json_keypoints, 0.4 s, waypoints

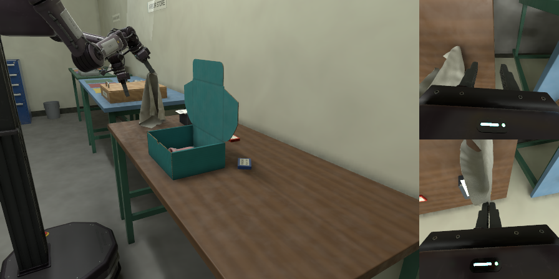R 556 118 300, 54 11 -83, 0 99 14, 2. L 456 285 160, 21 -9 -97, 15 99 -6, 44. Base. Camera 91 -1359 446, 45 83 -33, 88 -48 0
{"right": {"points": [490.5, 104.0, 400.3, 555.6, 106.7, 298.9, 555.6, 128.9, 302.0]}, "left": {"points": [431.7, 295.3, 277.4, 461.3, 316.0, 158.6, 451.5, 253.1, 162.3]}, "base": [0.0, 0.0, 0.000]}

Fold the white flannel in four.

{"right": {"points": [472.9, 102.7, 381.6, 534.6, 106.9, 278.3, 534.7, 126.7, 281.1]}, "left": {"points": [444.1, 289.6, 275.3, 472.5, 310.7, 156.3, 463.8, 247.6, 160.1]}}
